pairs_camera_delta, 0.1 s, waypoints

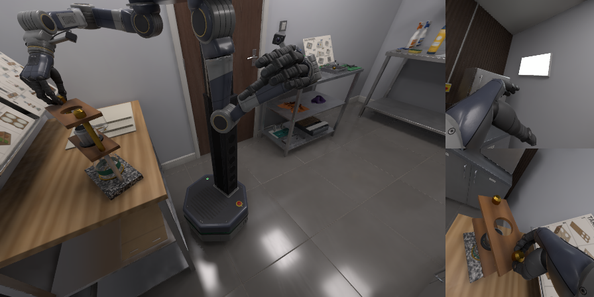R -560 -169 591, 5 78 63, 6 62 -78, 18, tips 14 30 124, 24 63 125, 6 63 125, -10 42 57, -22 41 52. L 54 -118 311, -84 52 -17, -14 9 99, 96, tips 15 12 123, 21 -106 124, 4 -106 125, -13 -107 122, -28 -104 102. Base. Camera 1385, -5 -78 -62

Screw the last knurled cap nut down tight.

R: position x=+0 y=+0 z=-1 rotation rx=+0.6 ry=+14.3 rz=+11.7 grip=-14 thumb thumb_x=+3 thumb_y=+15 thumb_z=-5 index index_x=-1 index_y=-8 index_z=-3 middle middle_x=+0 middle_y=-7 middle_z=-3 ring ring_x=+0 ring_y=+1 ring_z=-1 little little_x=+0 little_y=+1 little_z=-1 | L: position x=+0 y=+0 z=+0 rotation rx=+0.6 ry=+0.5 rz=+0.3 | base forward=+0 left=+0 turn_left=+0.0
